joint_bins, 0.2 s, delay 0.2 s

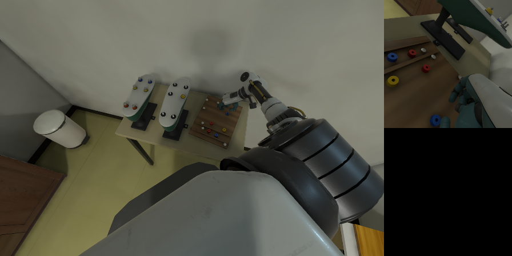R joints 9 44 60 83 -70 -83, 373 -490 48, 0 1 -100, 63 78 1, 15, tips 17 26 107, 17 68 108, 6 43 74, -10 40 66, -21 39 60. Torso joints 441. Base. Head -33 61. Camera 46 -42 785, 40 -26 -88, -54 -84 0

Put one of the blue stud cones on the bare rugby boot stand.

129 128 126 128 128 126 41 128 128 128 128 128 128 128 128 128 128 128 128 128 128 128 128 128 128 128 128 128
